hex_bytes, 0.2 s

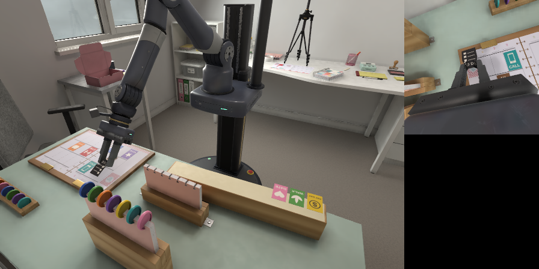R -311 433 534, -31 78 -54, -88 -2 48, 26. Base. Camera 1293, -1 53 85, 100 1 0

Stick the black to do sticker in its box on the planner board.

6FC91E88C8277E681AC35800800800
